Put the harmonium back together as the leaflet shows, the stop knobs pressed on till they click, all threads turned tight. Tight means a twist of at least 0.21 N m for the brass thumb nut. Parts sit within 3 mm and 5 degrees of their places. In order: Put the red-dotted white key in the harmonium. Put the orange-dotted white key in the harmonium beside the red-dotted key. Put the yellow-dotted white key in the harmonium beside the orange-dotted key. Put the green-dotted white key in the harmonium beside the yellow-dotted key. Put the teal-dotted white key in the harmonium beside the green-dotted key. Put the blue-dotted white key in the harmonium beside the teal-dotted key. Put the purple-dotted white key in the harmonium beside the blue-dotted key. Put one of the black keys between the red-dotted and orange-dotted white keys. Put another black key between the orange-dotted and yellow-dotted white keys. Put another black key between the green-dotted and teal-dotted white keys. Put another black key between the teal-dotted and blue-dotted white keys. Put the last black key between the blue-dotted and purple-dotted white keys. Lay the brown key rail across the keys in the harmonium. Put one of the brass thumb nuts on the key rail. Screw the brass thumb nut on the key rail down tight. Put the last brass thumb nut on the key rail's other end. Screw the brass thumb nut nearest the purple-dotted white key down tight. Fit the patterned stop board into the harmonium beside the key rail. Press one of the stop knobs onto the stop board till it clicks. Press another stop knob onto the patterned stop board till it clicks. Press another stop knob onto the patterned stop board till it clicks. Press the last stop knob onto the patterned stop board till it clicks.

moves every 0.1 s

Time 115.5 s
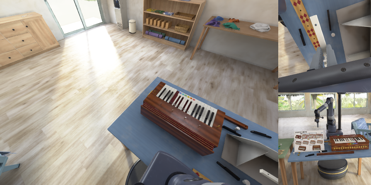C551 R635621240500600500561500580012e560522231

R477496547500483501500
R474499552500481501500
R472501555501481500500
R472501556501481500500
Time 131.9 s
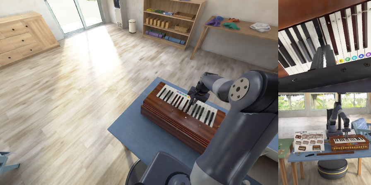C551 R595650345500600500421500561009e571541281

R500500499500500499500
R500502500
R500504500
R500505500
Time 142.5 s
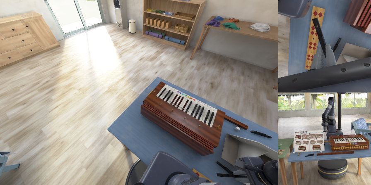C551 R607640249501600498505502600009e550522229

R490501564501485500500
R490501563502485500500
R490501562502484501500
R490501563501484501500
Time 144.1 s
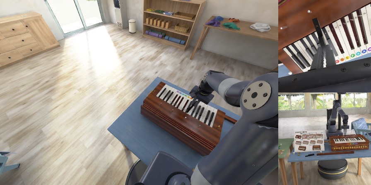C551 R592641338500600499432501573009e567535273

R495504527500492500500
R496508524501492500500
R498516518501492501500
R499520510501494501500
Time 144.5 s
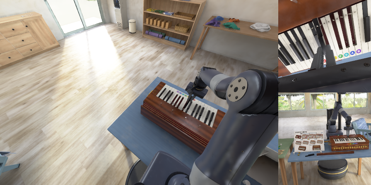C551 R590645349500600499423501564009e568540281

R499520504500497500500
R499514501
R500506499
hold
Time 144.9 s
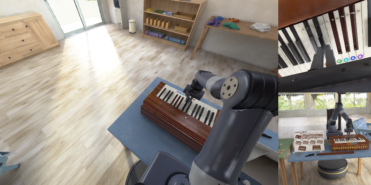C551 R590651350500600499422501562009e569543285

hold
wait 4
R501499498
hold
R500499498
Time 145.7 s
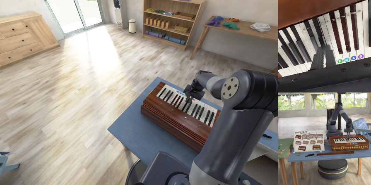C551 R590651350500600499422501562009e569543285

hold
hold
R500500499501499500500
R500503498501499501500
R501505498
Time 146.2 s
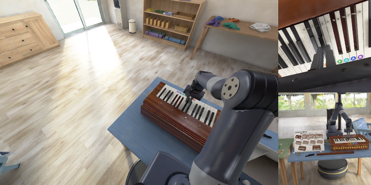C551 R590652350500600499421500561009e569543285

R501505499
R500504499
R500504499500499500500
R500504499
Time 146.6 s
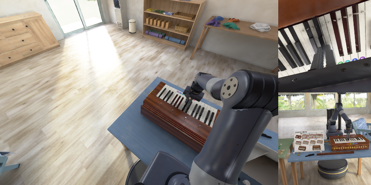C551 R590654350499600499421500561009e570544286

R500504499
R500505499
R500505499
R501505499
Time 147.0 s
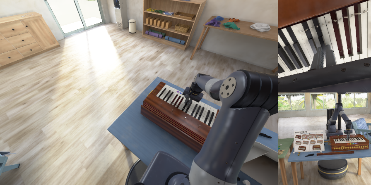C551 R590657350499600499421500561009e570545287

R501504499
R500504499
R500499499
hold
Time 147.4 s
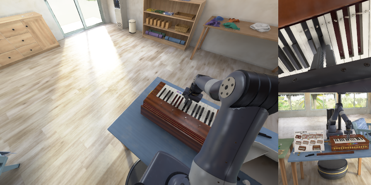C551 R590657350499600500421500561009e570545287

hold
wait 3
R500499498
R500500498500501500500
R501501498
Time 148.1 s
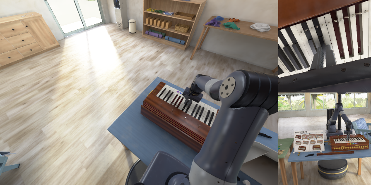C551 R590657350499600499421500561009e570545287

R501502498
R500503498
R500504498
R500499499500500500500
hold
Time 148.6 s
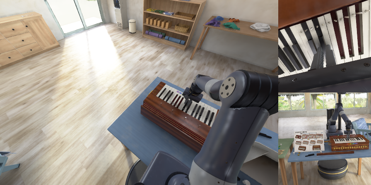C551 R590657350500600500421500561009e570545287

hold
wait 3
R501499499500500500510
R501500498499500500505
hold
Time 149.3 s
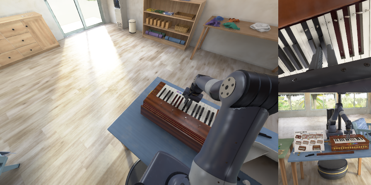C551 R590658349499600499421500561017e570545287

R500499499
hold
R500493499
R500485499
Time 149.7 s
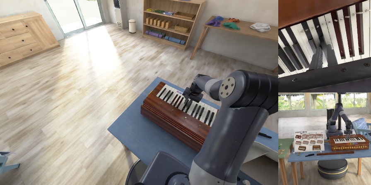C551 R590657349499600499421500561014e570545287

R500477499500501500500
R500473498500503500500
R502470495500507500500
R504470490500511500500
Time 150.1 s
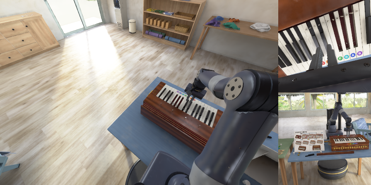C551 R591646349500600499424500566014e569541282

R508476481500513500500
R513487472500513500500
R517494463500515500500
R521497455500516500500
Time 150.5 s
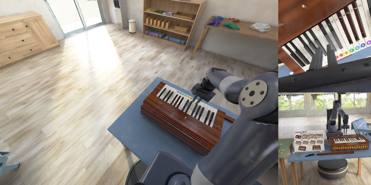C551 R596639338499600499440500580014e569535272

R523499450500517500500
R525500447500519500500
R526499444499520500500
R526499444499519500500
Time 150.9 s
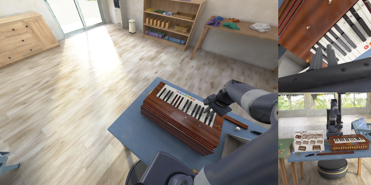C551 R606639316499600500464500593014e570529259

R526499443499519499500
R526499443499520499500
R526499443499520499500
R526500444500520500500
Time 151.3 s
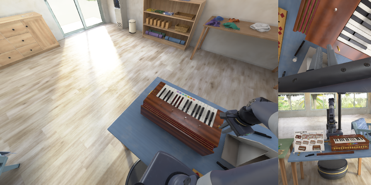C551 R618639291499600499493501600014e570526247

R526500445500519500500
R527499444499519499500
R526499445499519499500
R524499448499518499500
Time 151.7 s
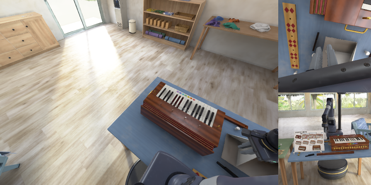C551 R629638268499600500522500598014e571525239

R522505453499518500500
R519513461499518500500
R514524473499517500500
R508536485499516499500
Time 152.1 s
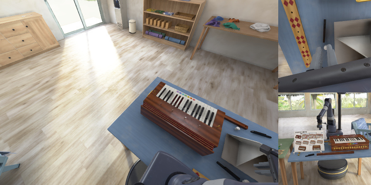C551 R636644251499600500547500588014e578526236

R504545494499516499500
R501550498499517500500
R500546500499515500500
R500536500500511499500
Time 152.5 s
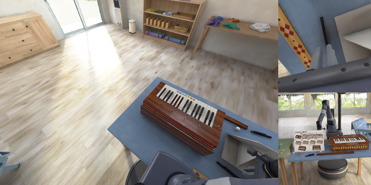C551 R637664249499600499567502574014e594533240

R500528500500508499500
R500521500500506499500
R500513500500504500500
hold
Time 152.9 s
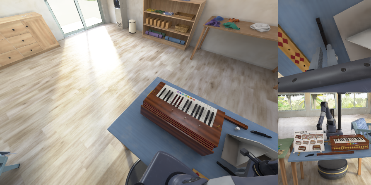C551 R637674249499600499574501567014e602538241

hold
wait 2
R499500500
R499500501
hold
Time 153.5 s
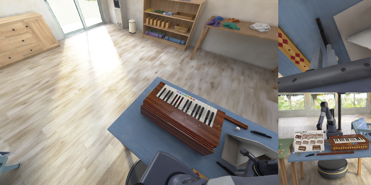C551 R637674250499600499574501567014e602539242

R500500500
hold
hold
R500507500500499499514
R500514499501498499500
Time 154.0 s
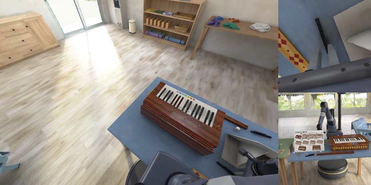C551 R637676250500600499573501568023e603539242

R499520499
R500522499501499499500
R500520500
R500516500500499500500
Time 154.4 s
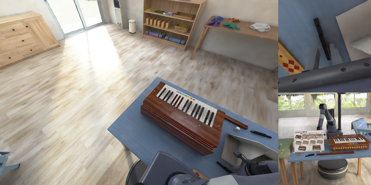C551 R637685249500600500572499569028e610545243

R500513500
R500510500
R500505500
hold
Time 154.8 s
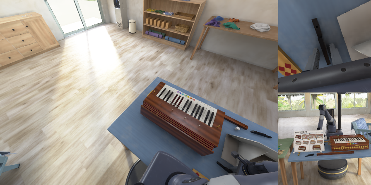C551 R637688249500600500572500569028e614548244

R499500500
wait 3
R500500499500500500472
hold
hold
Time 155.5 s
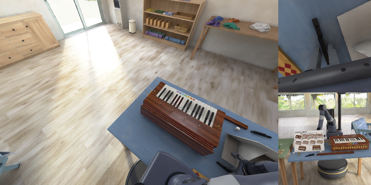C551 R637689249500600500572500569014e614549244

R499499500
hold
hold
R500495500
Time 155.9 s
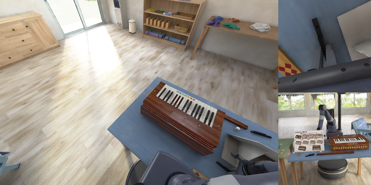C551 R637688249500600500572500569010e614548244

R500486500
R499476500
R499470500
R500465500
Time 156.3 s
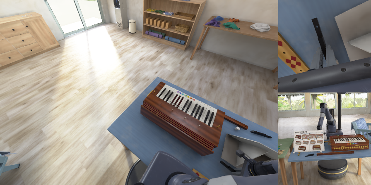C551 R637678249500600500572500569010e607542242

R499461499
R499454499
R499446500
R499443501
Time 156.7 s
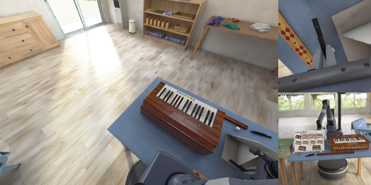C551 R637656250501600500572499569010e590531238

R497449503500499500500
R494459511500495500500
R488471523500489500500
R482483535500484501500
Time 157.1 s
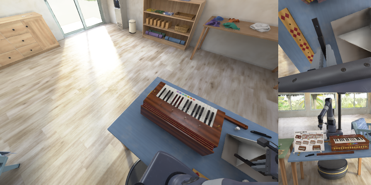C551 R633640257501600500564499577010e574525237

R477494544500480501500
R474499551500477500500
R472500554500475500500
R472500555501474501500
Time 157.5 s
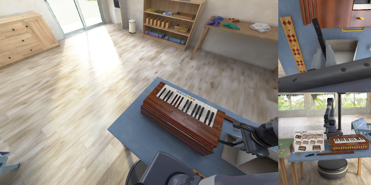C551 R622639278501600499533500594010e570525241

R472501556501474501500
R471501557501474500500
R470500557501474500500
R470500557500474501500
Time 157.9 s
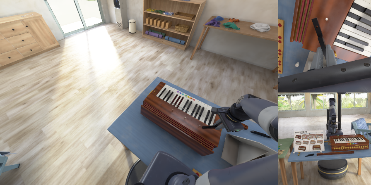C551 R609640303501600500495500600010e569526250

R471500557500473501500
R472501556501474501500
R471501557501474501500
R472501555501474500500
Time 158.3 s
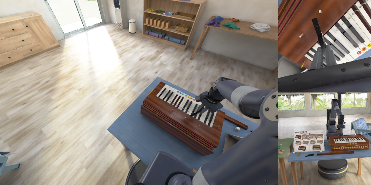C551 R597640327500600499457501590010e568530263

R473500554501475500500
R475500549501477501500
R478500542500481501500
R483501533500484500500
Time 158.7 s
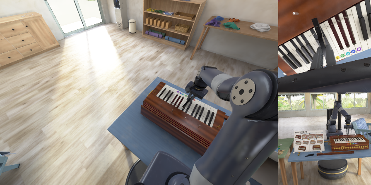C551 R586640347500600499431501572010e566536276

R486503528501487500500
R489509521501490500500
R493517514501493500500
R496521507
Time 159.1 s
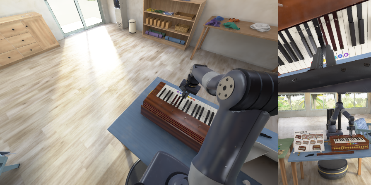C551 R582645355500600500422500562010e565541284

R499521502500499500500
R500515499
R501507498
hold
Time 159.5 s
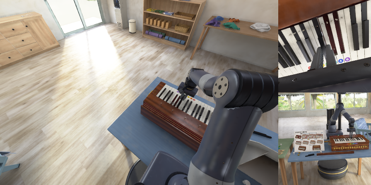C551 R582651356501600500421500562010e565544287

hold
R500499499
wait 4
R501499498
hold
hold
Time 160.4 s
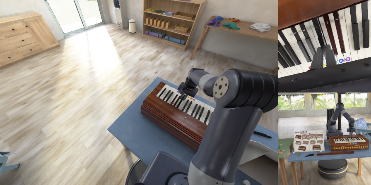C551 R582651355500600500421500562010e565544287

hold
R500500499
R500502499
R501504500499499500500
R501505500
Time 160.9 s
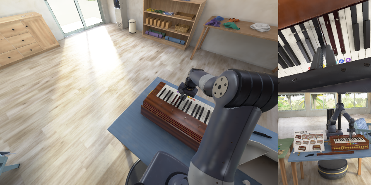C551 R582652356501600499421501561010e566545288

R500505499
R500504498
R500504499
R500504499
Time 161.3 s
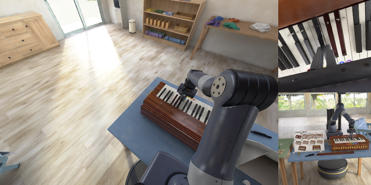C551 R582654356501600499421501561010e566546289

R500505499
R500505499
R501504499
R500499499
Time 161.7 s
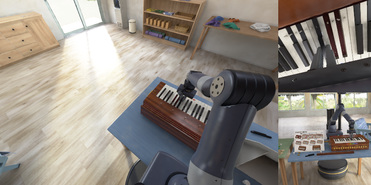C551 R582656356501600499421501561010e566547290

hold
hold
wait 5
R500500498500500499500
hold
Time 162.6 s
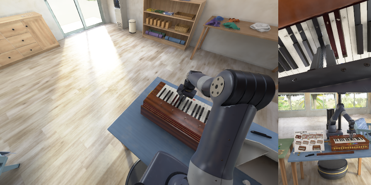C551 R582656356501600499421501561010e566547290

hold
R501500498500501500500
R502501497500502500500
hold
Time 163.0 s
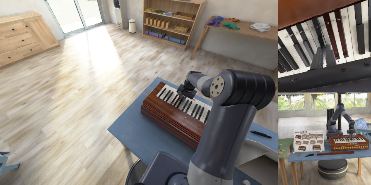C551 R582656355501600499422502562010e566547290

R501499498
hold
R500500499
R500501499
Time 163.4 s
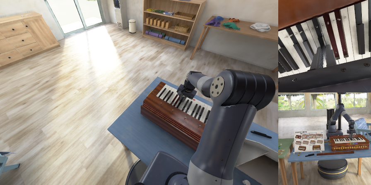C551 R582657355501600499422502562010e566547290

R500502499
R500502499500499500500
R500503499
R500503499
